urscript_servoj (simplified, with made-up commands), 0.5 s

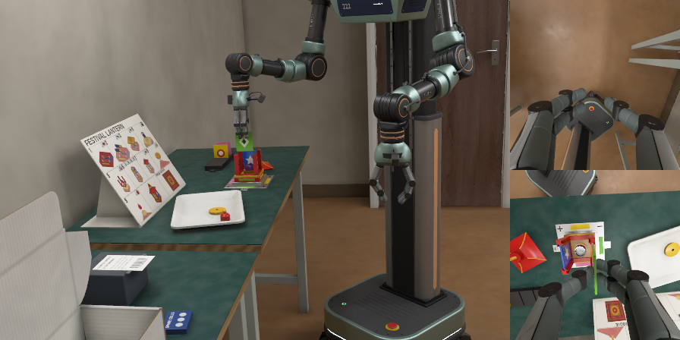R joints 7 3 97 5 -101 -40, 467 -243 185, 4 4 -100, 75 65 6, 0, tips 0 -8 145, 12 7 146, -12 7 146. L joints 10 21 72 20 -83 126, 461 395 94, 1 0 -100, 68 -74 0, 26, tips 0 22 146, 12 -20 146, -12 -20 146. Torso joints 917. Base. Camera 1592 1356 583, -57 -78 -26, -80 60 -7
right: servoj([0.1284, 0.0459, 1.6863, 0.0855, -1.7697, -0.7008])
right: rq_move(255)
right: set_thumb([0.000, -0.008, 0.145])
right: set_index([0.012, 0.007, 0.146])
right: set_middle([-0.012, 0.007, 0.146])
left: servoj([0.1703, 0.3585, 1.2593, 0.3545, -1.4407, 2.2069])
left: rq_move(203)
left: set_thumb([0.000, 0.022, 0.146])
left: set_index([0.012, -0.020, 0.146])
left: set_middle([-0.012, -0.020, 0.146])
set_torso([0.917])
set_base([0.000, 0.000, 0.0000])

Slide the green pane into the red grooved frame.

right: servoj([0.1144, 0.0599, 1.6723, 0.1212, -1.7294, -0.7146])
right: set_thumb([0.000, 0.007, 0.137])
right: set_index([0.012, -0.004, 0.142])
right: set_middle([-0.012, -0.005, 0.141])
left: rq_move(202)
left: set_index([0.012, -0.021, 0.147])
left: set_middle([-0.012, -0.021, 0.147])
